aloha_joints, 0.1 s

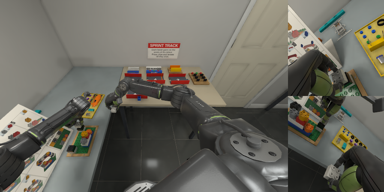R joints 63 29 -70 72 79 -53 -21, 582 -91 883, -1 0 -100, 55 83 -1, 14, tips 16 27 124, 16 67 125, 7 45 62, -11 42 56, -22 42 51. L joints 69 12 -86 62 37 -95 114, 597 134 860, 0 0 -100, -49 -87 0, 14, tips 14 -28 124, 15 -67 125, 7 -45 62, -10 -43 55, -22 -41 50. Torso joints 467. Base. Camera 96 -42 1439, 62 -36 -70, -50 -87 0
[1.201, 0.202, -1.495, 1.081, 0.653, -1.657, 1.985, 0.14, 0.014, -0.028, 0.124, 0.015, -0.067, 0.125, 0.007, -0.045, 0.062, -0.010, -0.043, 0.055, -0.022, -0.041, 0.050, 1.096, 0.510, -1.229, 1.263, 1.374, -0.929, -0.375, 0.14, 0.016, 0.027, 0.124, 0.016, 0.067, 0.125, 0.007, 0.045, 0.062, -0.011, 0.042, 0.056, -0.022, 0.042, 0.051, 0.467, 0.000, 0.000, 0.000]

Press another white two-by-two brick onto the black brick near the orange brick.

[1.192, 0.190, -1.501, 1.060, 0.645, -1.657, 1.988, 0.01, 0.018, -0.064, 0.108, 0.022, -0.030, 0.107, 0.007, -0.045, 0.062, -0.010, -0.043, 0.055, -0.021, -0.041, 0.050, 1.096, 0.510, -1.229, 1.262, 1.375, -0.929, -0.375, 0.00, 0.019, 0.063, 0.108, 0.022, 0.031, 0.108, 0.007, 0.045, 0.062, -0.011, 0.043, 0.056, -0.021, 0.041, 0.052, 0.467, 0.000, 0.000, 0.000]
